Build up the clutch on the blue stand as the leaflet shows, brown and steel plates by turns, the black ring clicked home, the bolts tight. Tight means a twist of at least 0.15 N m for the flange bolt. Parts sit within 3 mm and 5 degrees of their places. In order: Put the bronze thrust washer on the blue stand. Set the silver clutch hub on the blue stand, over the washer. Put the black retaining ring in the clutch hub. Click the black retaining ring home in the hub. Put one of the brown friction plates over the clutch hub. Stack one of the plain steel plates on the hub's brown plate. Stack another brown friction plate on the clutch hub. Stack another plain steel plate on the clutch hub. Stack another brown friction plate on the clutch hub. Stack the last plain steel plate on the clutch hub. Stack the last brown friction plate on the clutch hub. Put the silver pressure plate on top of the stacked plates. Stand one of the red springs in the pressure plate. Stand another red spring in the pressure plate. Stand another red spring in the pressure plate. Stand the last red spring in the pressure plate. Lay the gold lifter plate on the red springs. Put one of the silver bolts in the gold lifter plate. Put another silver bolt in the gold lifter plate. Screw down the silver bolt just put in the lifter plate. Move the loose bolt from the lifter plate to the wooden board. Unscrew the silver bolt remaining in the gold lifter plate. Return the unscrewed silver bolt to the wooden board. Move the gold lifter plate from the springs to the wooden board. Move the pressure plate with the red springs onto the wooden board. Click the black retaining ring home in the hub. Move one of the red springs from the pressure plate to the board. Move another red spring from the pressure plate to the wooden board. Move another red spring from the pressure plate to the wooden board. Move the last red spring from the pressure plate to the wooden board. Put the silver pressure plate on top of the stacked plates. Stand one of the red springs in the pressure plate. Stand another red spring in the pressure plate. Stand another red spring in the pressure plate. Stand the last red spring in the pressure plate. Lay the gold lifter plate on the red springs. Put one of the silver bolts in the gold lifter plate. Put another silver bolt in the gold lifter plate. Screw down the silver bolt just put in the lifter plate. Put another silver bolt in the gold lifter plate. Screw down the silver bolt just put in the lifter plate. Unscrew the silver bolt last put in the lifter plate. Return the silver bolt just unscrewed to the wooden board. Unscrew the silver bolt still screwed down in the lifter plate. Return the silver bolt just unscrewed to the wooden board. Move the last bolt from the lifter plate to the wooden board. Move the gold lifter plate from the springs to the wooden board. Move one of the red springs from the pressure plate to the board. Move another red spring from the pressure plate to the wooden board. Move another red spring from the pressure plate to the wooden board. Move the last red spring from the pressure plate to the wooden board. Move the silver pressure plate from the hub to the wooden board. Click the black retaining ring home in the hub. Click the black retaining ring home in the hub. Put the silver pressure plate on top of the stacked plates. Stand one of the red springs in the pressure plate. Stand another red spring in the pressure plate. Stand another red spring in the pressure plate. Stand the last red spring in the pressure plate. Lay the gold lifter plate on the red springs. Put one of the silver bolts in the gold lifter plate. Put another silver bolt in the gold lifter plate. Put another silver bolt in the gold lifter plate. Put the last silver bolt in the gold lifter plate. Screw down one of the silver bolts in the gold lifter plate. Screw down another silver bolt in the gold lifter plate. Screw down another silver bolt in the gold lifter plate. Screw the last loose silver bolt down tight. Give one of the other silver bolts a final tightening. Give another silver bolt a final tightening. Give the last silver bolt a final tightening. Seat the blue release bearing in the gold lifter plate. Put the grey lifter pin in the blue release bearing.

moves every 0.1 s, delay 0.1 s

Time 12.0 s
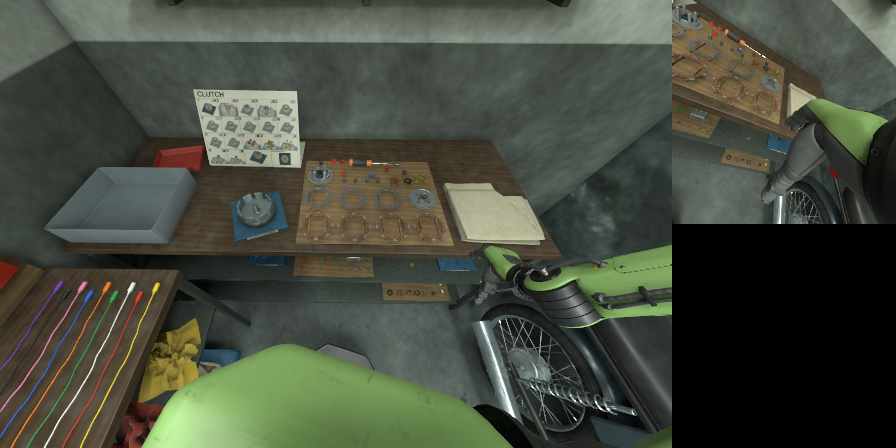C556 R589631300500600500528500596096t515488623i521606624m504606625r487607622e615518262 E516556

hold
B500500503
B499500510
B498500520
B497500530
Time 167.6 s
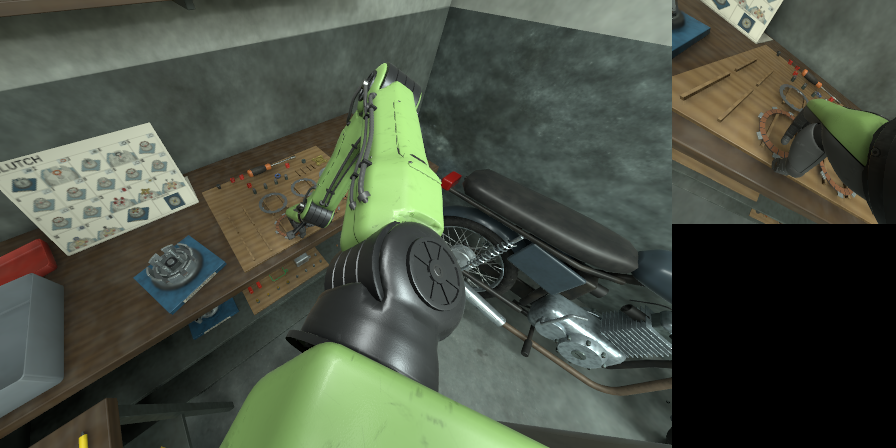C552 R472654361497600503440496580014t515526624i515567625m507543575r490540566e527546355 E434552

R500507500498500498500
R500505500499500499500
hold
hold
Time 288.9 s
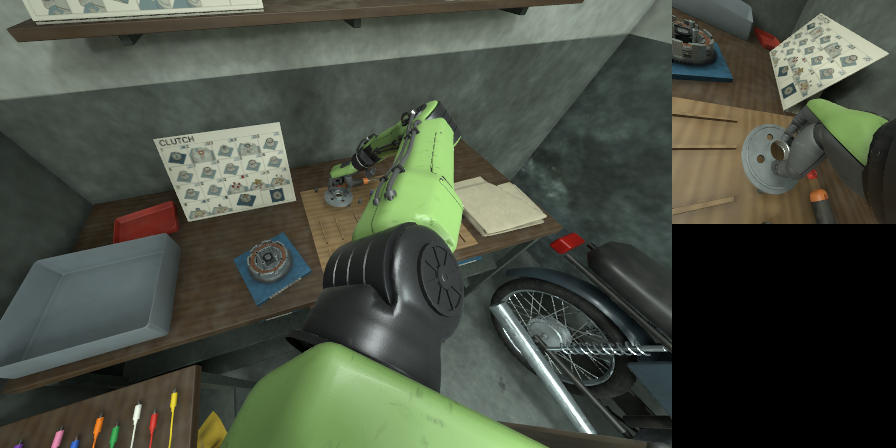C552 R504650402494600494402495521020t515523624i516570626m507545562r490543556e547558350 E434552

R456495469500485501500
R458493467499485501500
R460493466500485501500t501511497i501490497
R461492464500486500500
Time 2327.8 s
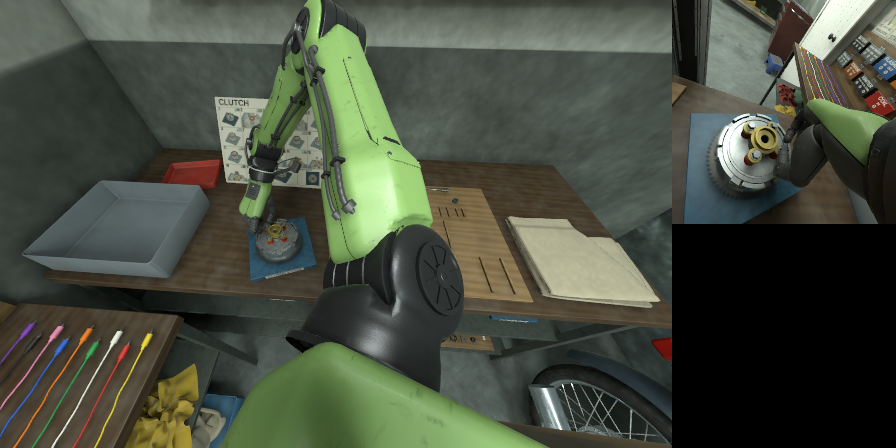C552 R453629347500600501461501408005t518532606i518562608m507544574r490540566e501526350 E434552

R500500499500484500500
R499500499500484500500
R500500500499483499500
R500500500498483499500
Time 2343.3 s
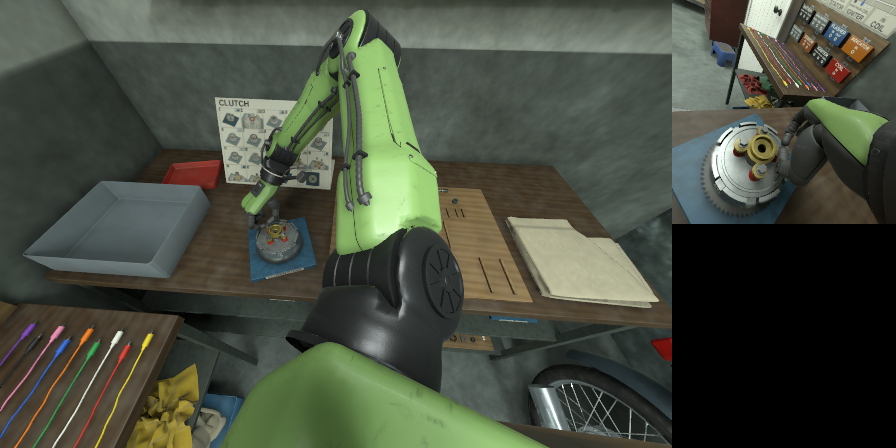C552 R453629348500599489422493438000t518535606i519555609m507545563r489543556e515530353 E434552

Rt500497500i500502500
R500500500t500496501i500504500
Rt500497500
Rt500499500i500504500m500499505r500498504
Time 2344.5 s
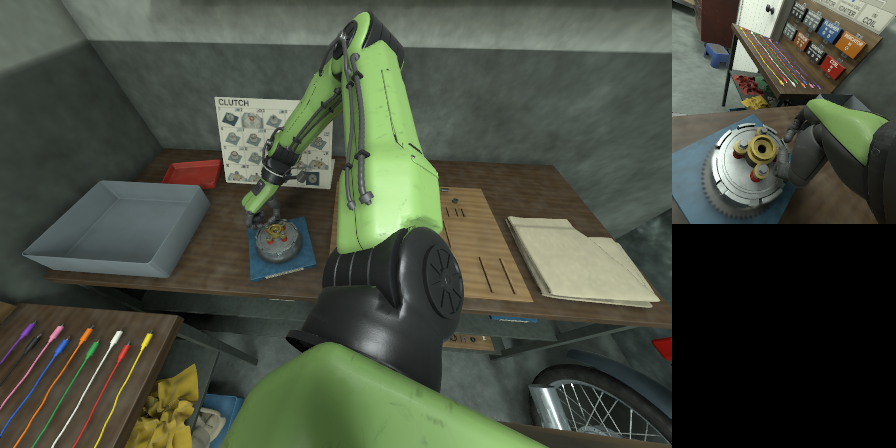C552 R453629348500599488421493440005t518532606i518562608m507543574r490540566e515530353 E434552

R500500499505487501500
R499500499505485501500
R500500499505485501500
R500500499504484501500
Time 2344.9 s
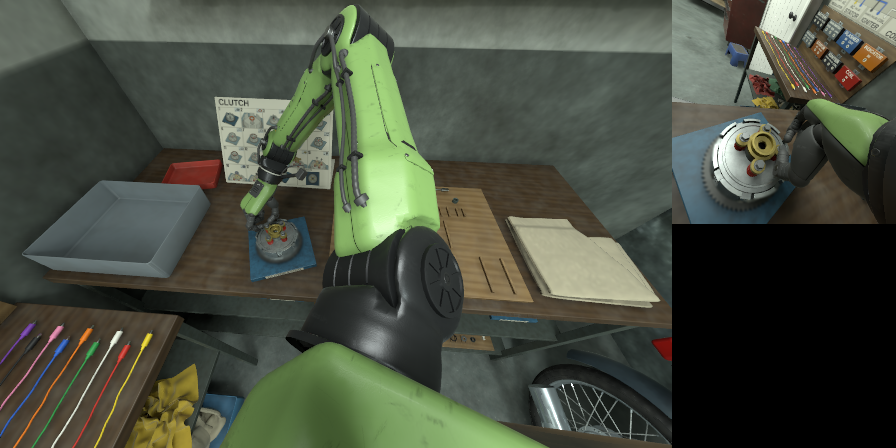C552 R453629348500600494433496426006t518532606i518562608m507543574r490540566e511528353 E434552

R500500499504484501500
R500500499503484500500
R500500499503484500500
R500500499502484500500
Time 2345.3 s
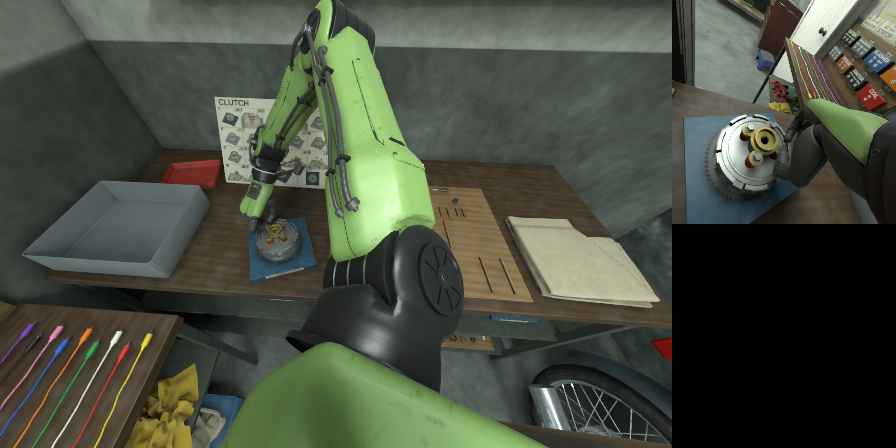C552 R453629347499600500453499412006t518532606i518562608m507543574r490540566e504526351 E434552

R500500499501485500500
R500500499501485499500
R500500499500484499500
R500500499499484500500
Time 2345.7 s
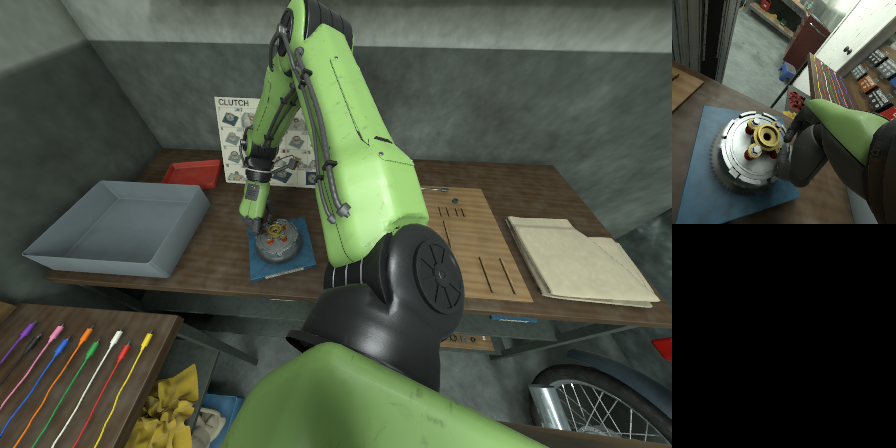C552 R453629347500600501475501403006t518532606i518562608m507543574r490540566e496525349 E434552

R500500500499484500500
R500500500498484500500
R500500499498486500500
R500500500499491500500
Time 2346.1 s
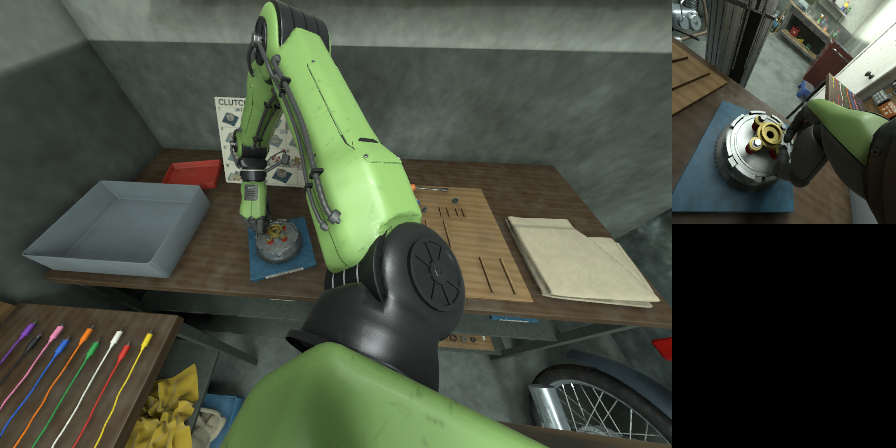C552 R453629347499600499499499400006t518532606i518562608m507543574r490540566e488526347 E434552

R500500500
hold
Rt499504500i500496500
Rt499505500i500495500
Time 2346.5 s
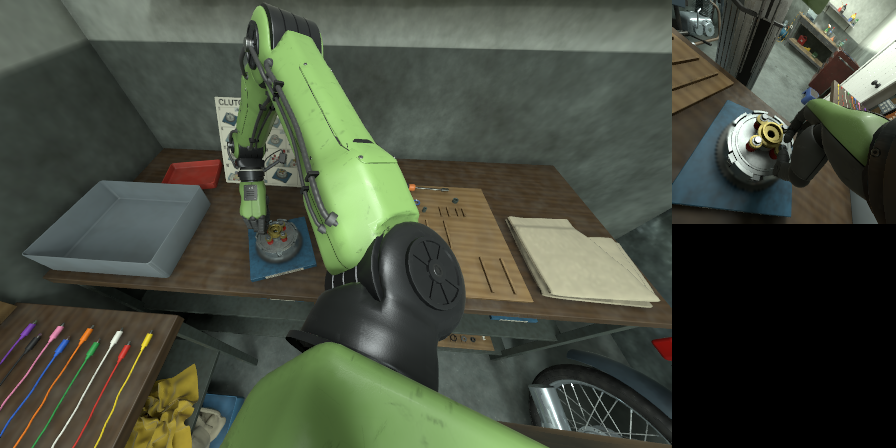C552 R453629347499600498504498400005t518532606i518562608m507543574r490540566e485526346 E434552

hold
Rt500502500i500495500
Rt501496500i501495500
Rt500498499i500499499
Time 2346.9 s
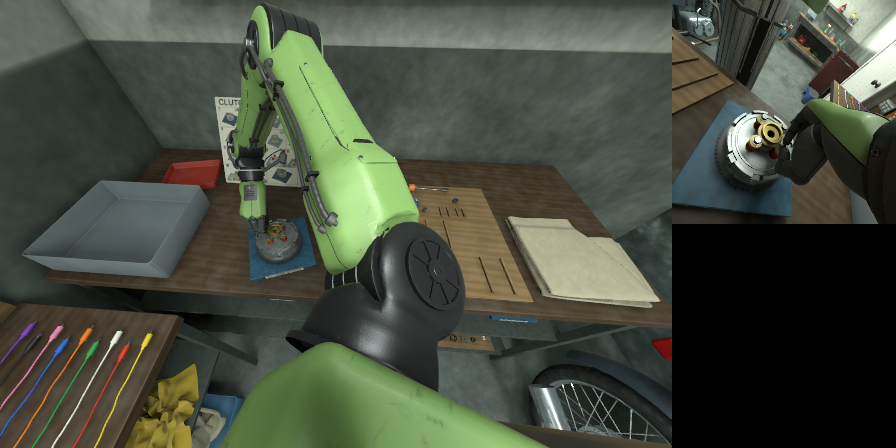C552 R453629347499600498504498400000t517536607i518557608m507543574r490540566e485526346 E434552

Rt501502498i501497498m500500499r500500498
Rt501506497i501495496m500500497r500500497
Rt501506497i501494496r500500497
Rt500507497i501492496m500500497r500500497
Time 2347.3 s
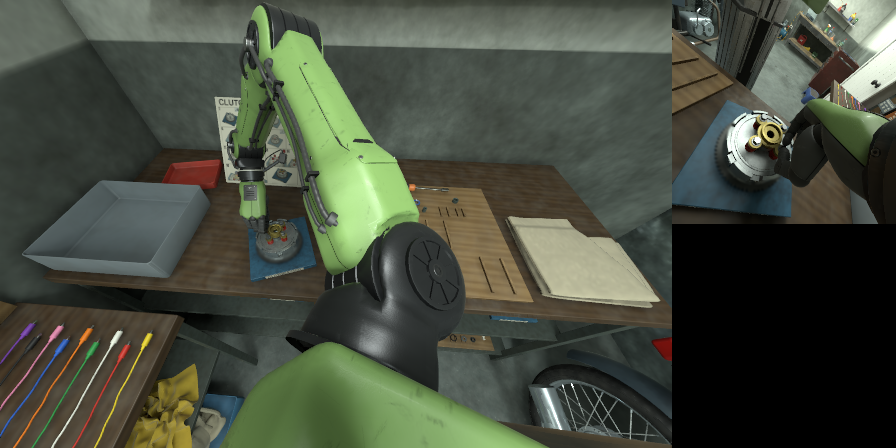C552 R453629347499600498504498400000t518535605i519556608m507544572r490540564e485526346 E434552

Rt500507497m500500497r500500497
Rm500500497r500500497
R501500500500501500500m500500497r500500497
R501500500501507500500m500500497r500501497
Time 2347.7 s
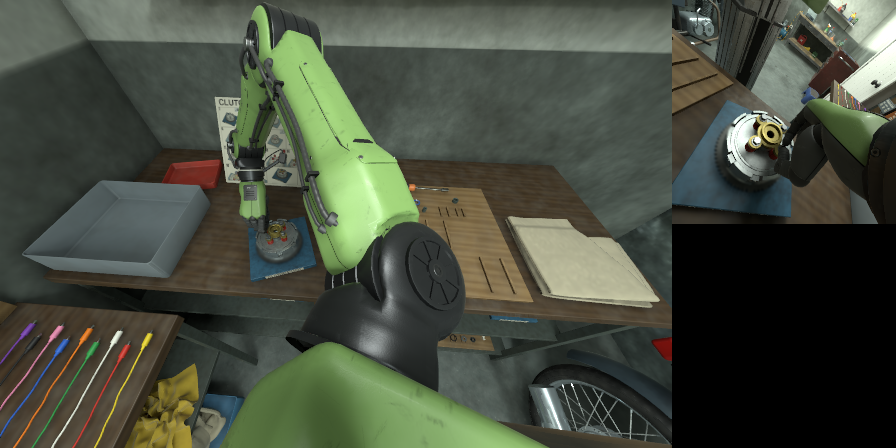C552 R453629347499600498504498400000t518536606i518556608m507544569r490540560e485526346 E434552

R500501500502514500500
R500501501502517500500m500500497r500501498
R500500501501517500500
R500500500500517500500
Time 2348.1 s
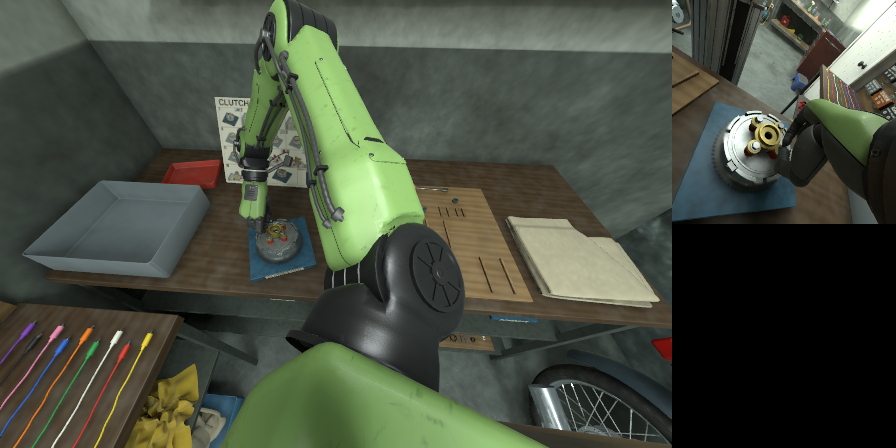C552 R453629347499600501484501401000t518536606i519556608m507544565r490541557e490525348 E434552

R500501501500517500500m500501498r500501499
R500501501499517500500
R500500501499517501500
R500500501498517500500
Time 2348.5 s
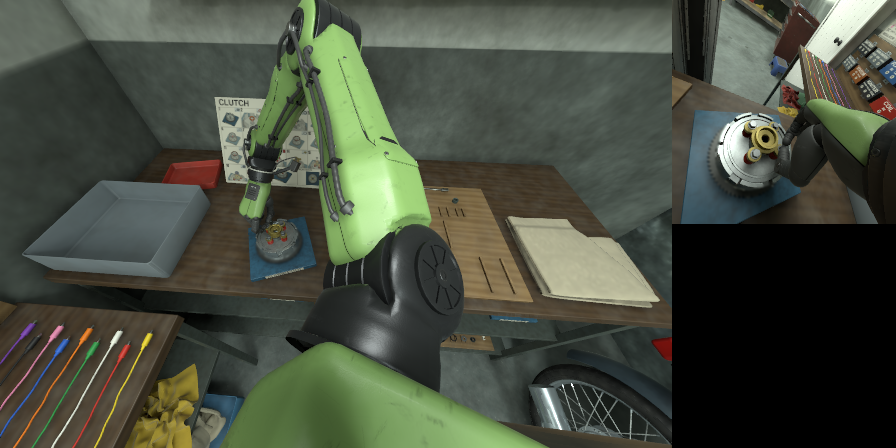C552 R453629348500600501459501409000t518536606i519556608m507545563r490542556e499525350 E434552

R500500501497517500500
R500500501496517500500
R500500501496517500500
R500501501495517499500
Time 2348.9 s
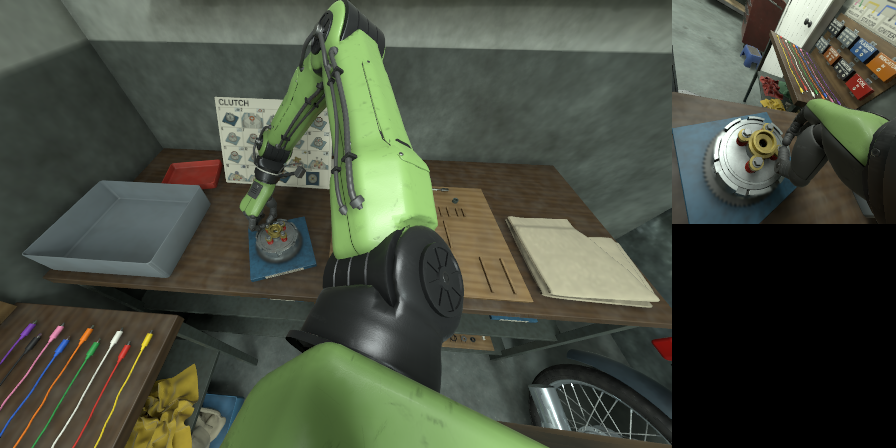C552 R453629348500600496437497422000t518536606i518556608m507545563r490542556e507527352 E434552

R500501501494517499500
R500500501494516499500
R500501501494515498500t500505498i501494497
R500500501496509499500t500502499i500498499
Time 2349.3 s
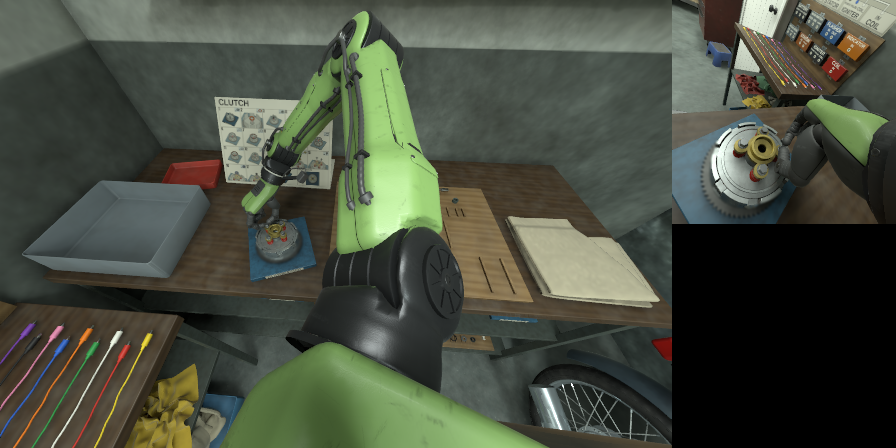C552 R453629348500599488420492440000t518536606i518556608m507545563r490542556e515530353 E434552

Rt500499500i500501500
Rt500497500i500502500
R500500500500500500500t500496501i499504500
Rt500498500i499505500m500499503r500499502
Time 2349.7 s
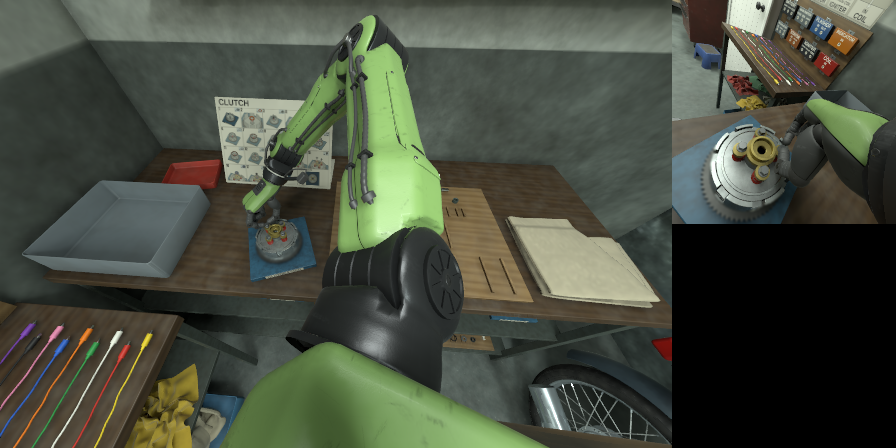C552 R453629348499599486417491445002t518534606i518557608m507545563r490542556e517531353 E434552

Rm500499506r500499505
Rr500499505
Rm499500506r500499506
Rt500500501m499500506r500499505
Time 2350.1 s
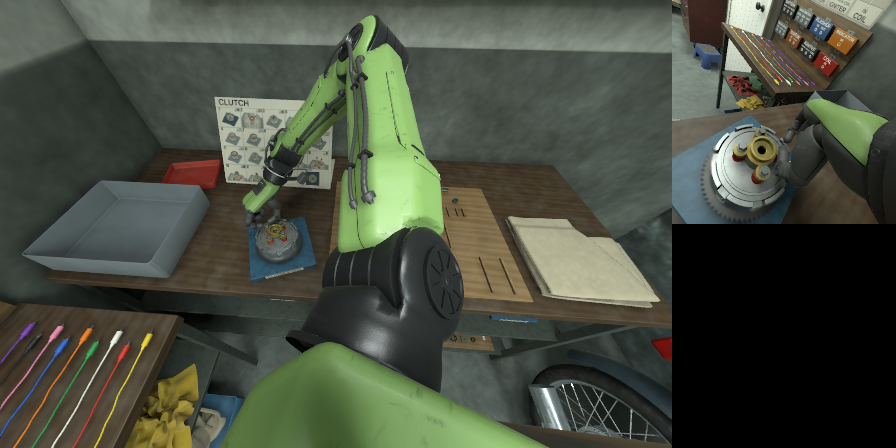C552 R453629348499599485417491445005t518533606i518562608m507544568r490541561e517531354 E434552

Rm500500502
Rm500500502r500500502
Rm500500502
R500500500500499500500
R500500499503493500500
R500500499506487501500
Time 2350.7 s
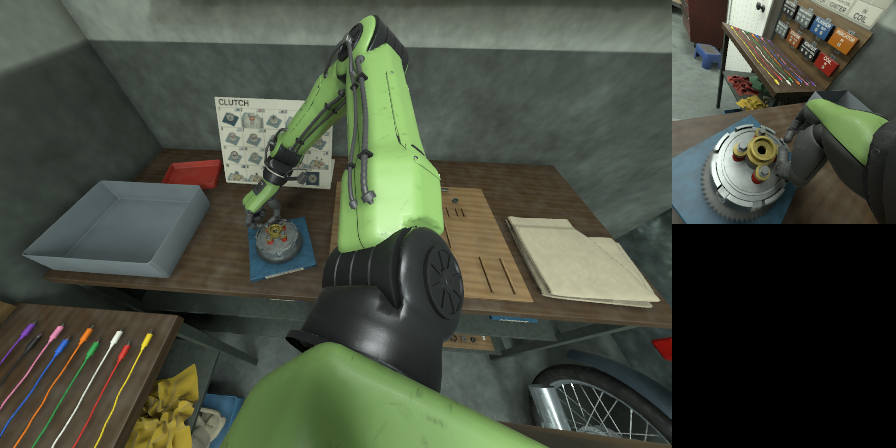C552 R453629348499599486417491445005t518533607i518562608m506543574r490540566e517531354 E434552

R499500499506484501500
R500500498506483501500
R500500498505483501500
R500500499504484501500
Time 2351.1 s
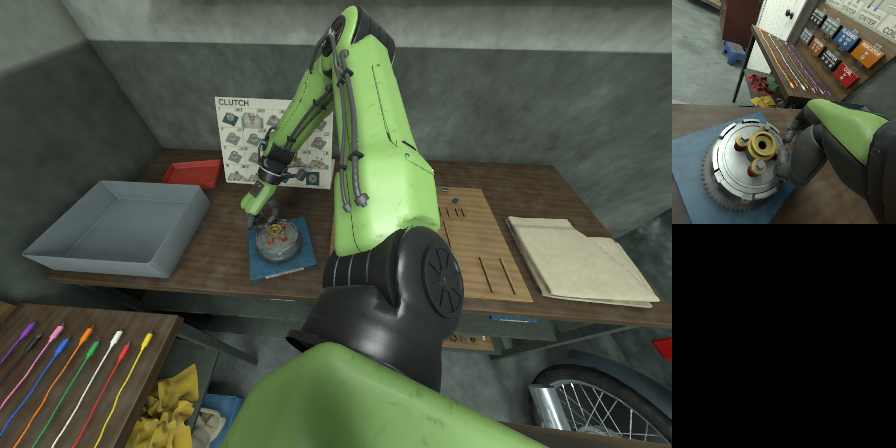C552 R453629348500600494432496427005t518533607i518562608m506543574r490540566e511528353 E434552

R500499499504484500500
R500500499503483500500
R500500499502483500500
R500500499502483500500
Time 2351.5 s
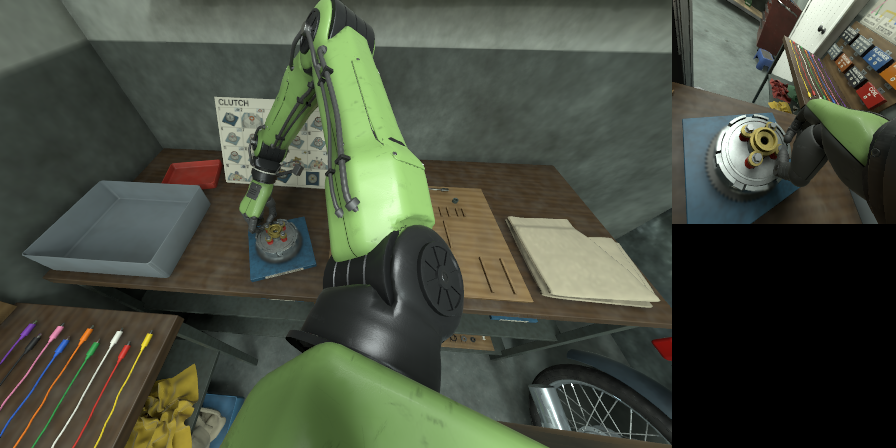C552 R453629347500600500452500412005t518533607i518562608m506543574r490540566e503526351 E434552

R500500499501483500500
R500500499500483500500
R500500500500483499500
R500500500499484499500
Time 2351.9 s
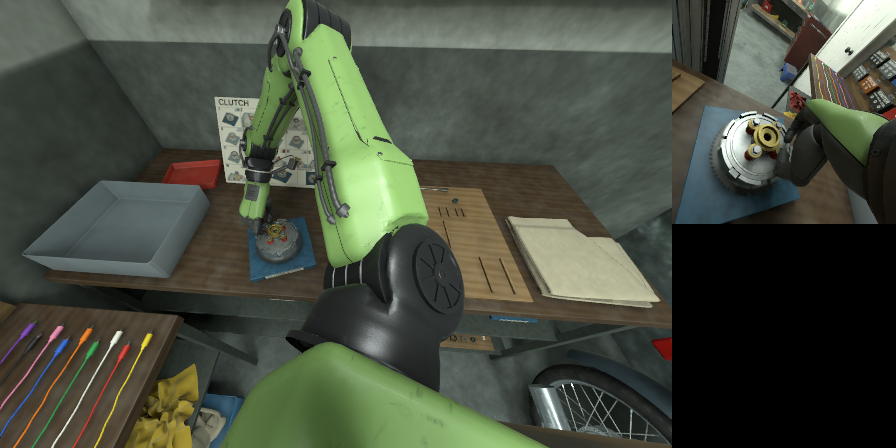C552 R453629347500600501476501403005t518533607i518562608m506543574r490540566e494525349 E434552

R500500499498484500500
R500500499498484500500
R500500500498490500500
hold
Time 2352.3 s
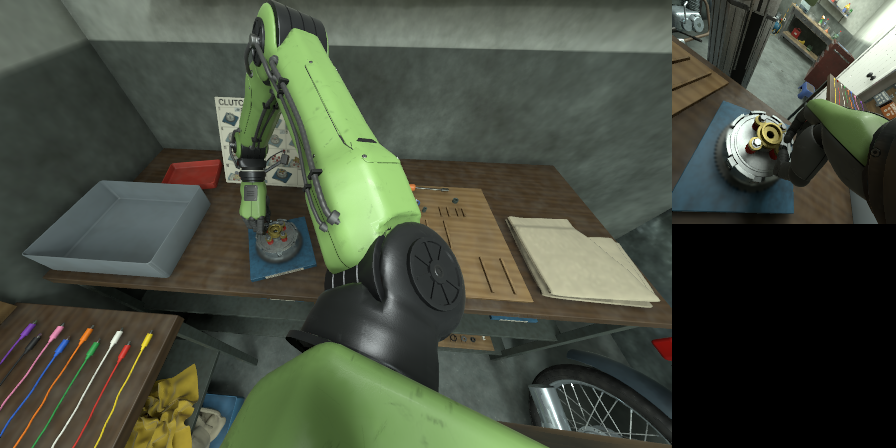C552 R453629347500600499501499400005t518533607i518562608m506543574r490540566e486526346 E434552

R500499500500500500500
Rt500504500i501495500
Ri501494500
hold
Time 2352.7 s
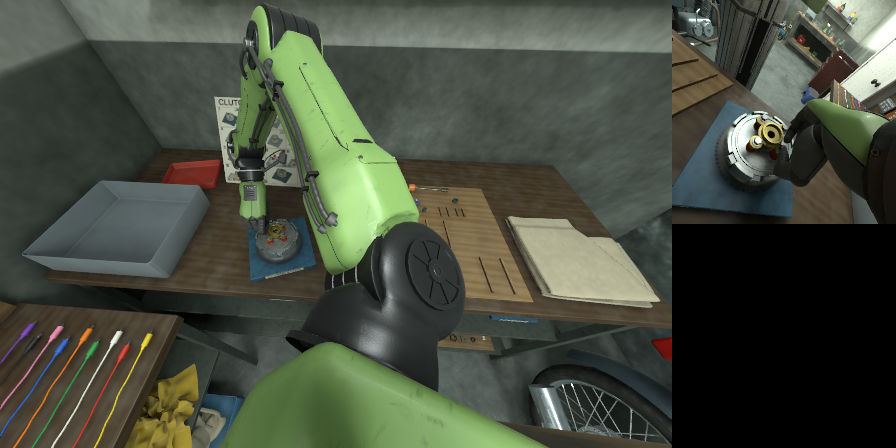C552 R453629347500600498503498400004t518534607i518561608m506543574r490540566e485526346 E434552

Rt500497499i501494499
Ri501494499
Rt500500499i500497498
Rt500504498i500496497m500500497r500500498
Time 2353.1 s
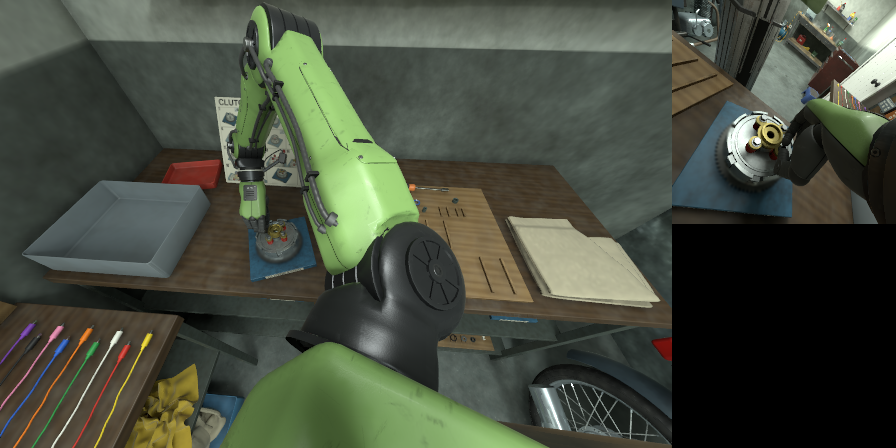C552 R453629347500600498503498400001t518534606i519555609m506543574r490540566e485526346 E434552

Rt500505498r500500497
R500501501500501500500t500506497i501494496m500500497
R500500500501506500500t501506498i502492496m500500497r500500497
R500500500502513500500t501507497m500500497r500500497
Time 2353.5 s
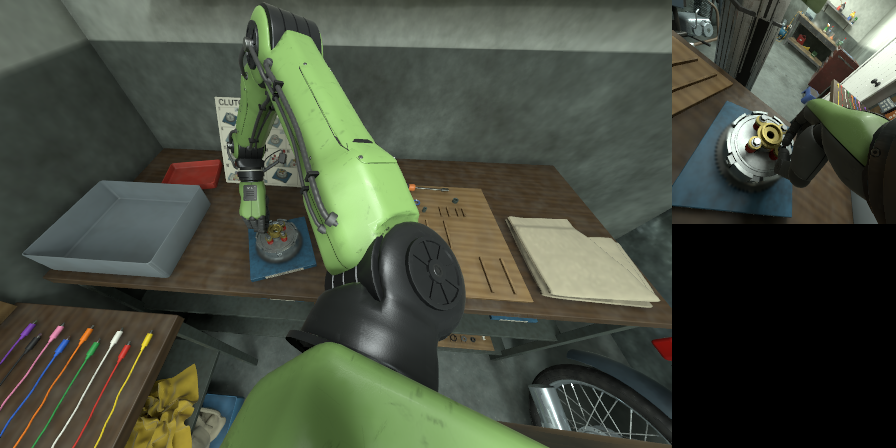C552 R453629347500600499503499400000t518535606i519555608m506543571r490540563e485526346 E434552

R500501501502516500500t501508497i502491495m500500497
R501501501501516500500m500500497r500500497
R501501501501516500500m500500497
R500501501500516500500
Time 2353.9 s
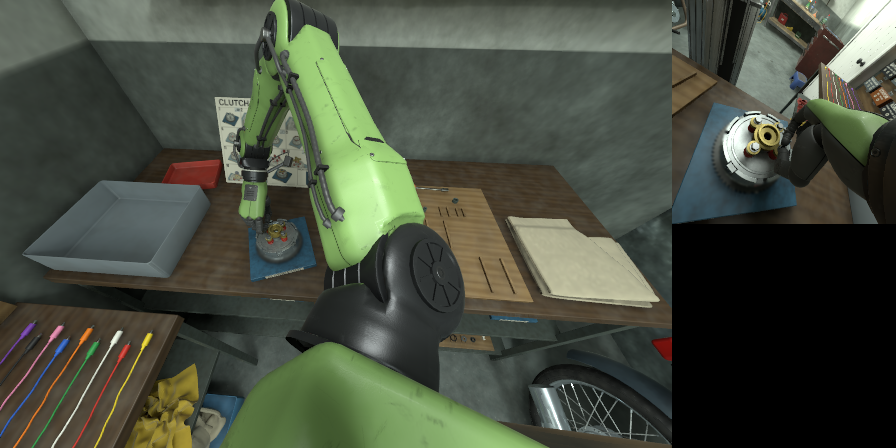C552 R453629347500600501482501402000t518535606i520555608m506543568r490541560e492525348 E434552

R501501501499516500500t500508496m500500497r500501498
R501501501499516501500
R501501501498516501500
R501501501497516500500m500501499r500501499
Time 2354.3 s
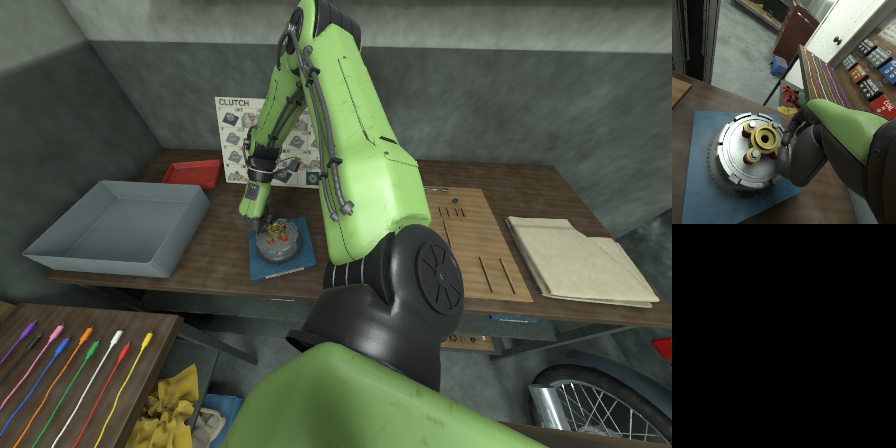C552 R453629348500600501459501409000t518535606i520555608m506543564r490541557e500525350 E434552

R501501501497516499500
R501501501496516499500
R501501501496516500500
R501501501495516500500
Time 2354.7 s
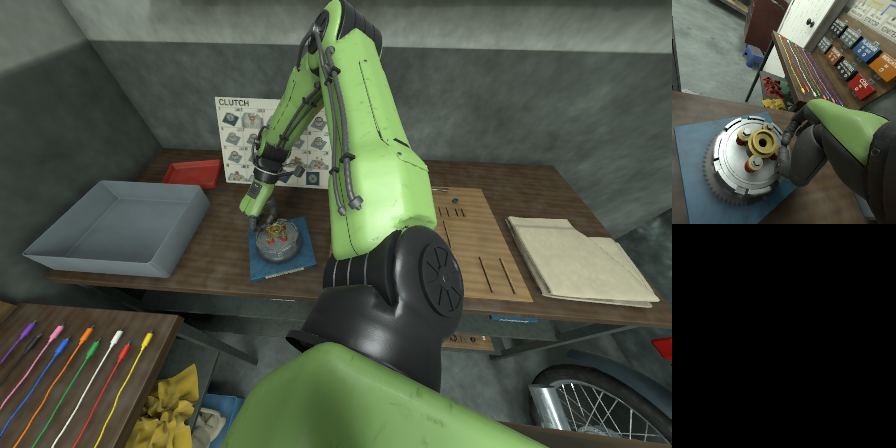C552 R453629348501600497439498421000t518535606i520555608m506544563r490542556e507527352 E434552

R501501501494516499500
R501501501494514499500t500506497i500493496r500501499
R501501500496509499500t500502499i500498499r500501500
Rt500499500i500501500r500499500
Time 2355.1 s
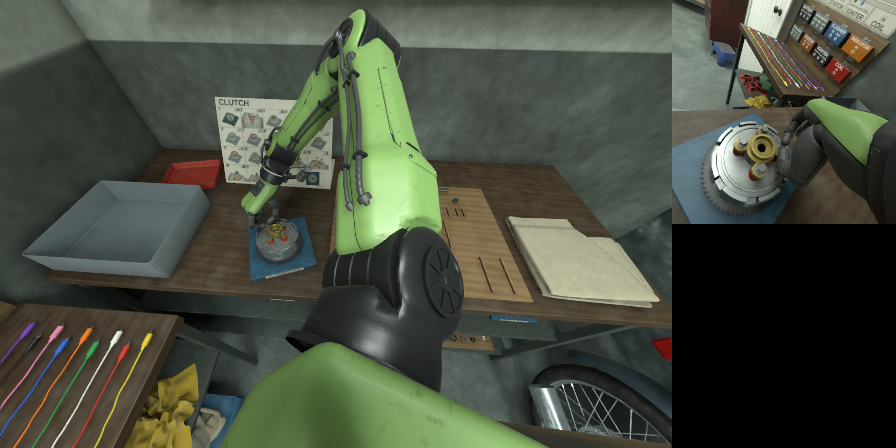C552 R453629348500599489422493437000t518535606i520555609m506544563r490543556e515530353 E434552

Rt500497500i500502500r500499501
Rt500495502i500504500
Rt500497500
Rt500499500i500505500m500500502r500500501
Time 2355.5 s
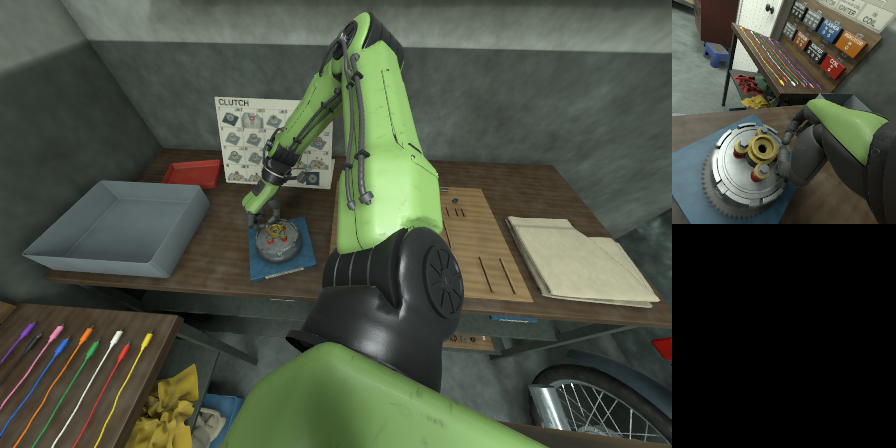C552 R453629348500599488420493440003t517533606i520557609m506544563r490542557e516531353 E434552

Rt500501499i499503499m500499506r500499505
Rm500498507r500499505
Rm500499507r500499506
Ri499500500m500500505r500499505
